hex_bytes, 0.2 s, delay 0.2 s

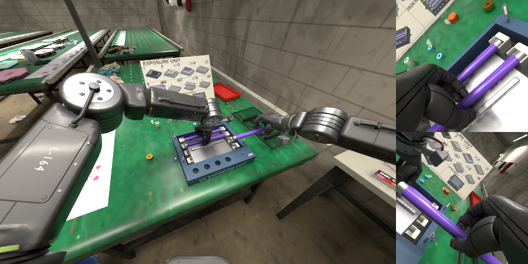R 228 335 373, -12 95 29, -35 -31 88, 9, tips 13 30 104, 18 52 104, 4 52 102, -9 34 56, -18 33 50. L 39 430 424, 9 98 -17, 30 -19 -93, 19, tips 14 -25 104, 18 -57 105, 3 -57 103, -8 -34 56, -18 -33 50. Base. Head 0 42. Camera 465, 0 67 74, 100 0 0

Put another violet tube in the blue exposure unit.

A268B0850800800800FFF8008008008008008008008008008008008008008008007BC82E66680F803800B517F28367FF80C7EC80180D80680B800800800800800800800800800800800
